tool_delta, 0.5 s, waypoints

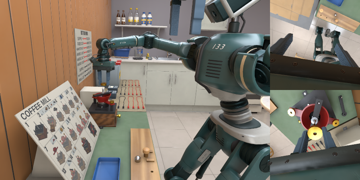R -166 237 1002, 0 100 -1, -96 1 29, 36. L 112 -25 451, 0 100 0, -16 0 99, 110. Base. Camera 1224, 1 26 96, 100 -3 0

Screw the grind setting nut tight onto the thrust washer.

R507502505500500499464 L500500500
